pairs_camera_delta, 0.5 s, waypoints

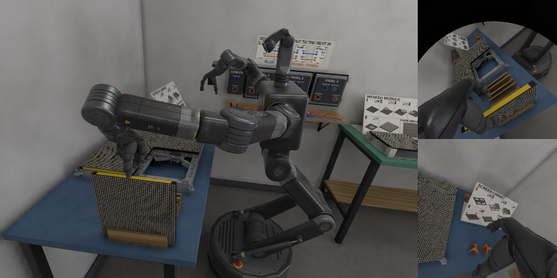R 2 -292 1322, -7 90 44, -80 -31 52, 94, tips 14 -7 124, 24 101 126, 6 102 126, -10 40 66, -22 39 59. L -214 84 624, -8 95 31, -9 31 -95, 42, tips 15 -18 124, 24 -75 125, 6 -75 125, -10 -40 66, -21 -39 60. Base. Camera 651, 7 -89 -44

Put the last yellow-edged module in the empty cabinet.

R: position x=+0 y=+0 z=+0 grip=+1 thumb thumb_x=+0 thumb_y=+0 thumb_z=+0 middle middle_x=+0 middle_y=+0 middle_z=+0 ring ring_x=+0 ring_y=+0 ring_z=+0 little little_x=+0 little_y=+0 little_z=+0 | L: position x=-3 y=+41 z=+20 grip=+1 thumb thumb_x=+0 thumb_y=+0 thumb_z=+0 index index_x=+0 index_y=+1 index_z=+0 middle middle_x=+0 middle_y=+0 middle_z=+0 ring ring_x=-1 ring_y=+0 ring_z=+0 little little_x=+0 little_y=+0 little_z=+0 | base forward=+0 left=+0 turn_left=+0.0
